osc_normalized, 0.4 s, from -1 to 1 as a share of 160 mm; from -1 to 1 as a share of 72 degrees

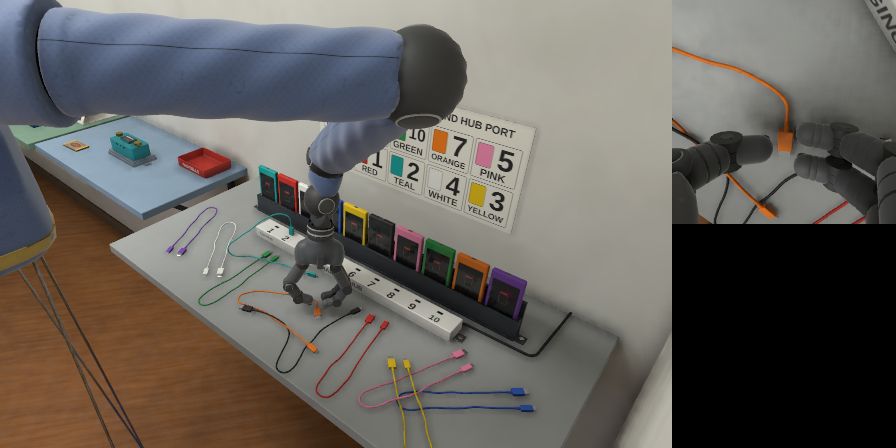R 609 -289 876, -12 -6 -99, 78 -63 -6, 18, tips 0 -21 159, 15 19 160, -15 20 160. Base. Camera 39 -950 1661, 58 61 -54, 73 -69 1

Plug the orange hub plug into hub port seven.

[0.001, 0.001, -0.050, 0.000, 0.000, 0.000, 0.76, 0.000, 0.000, 0.000, 0.000, 0.000, 0.000, 0.000, 0.000, 0.000, 0.000, 0.000, 0.000]
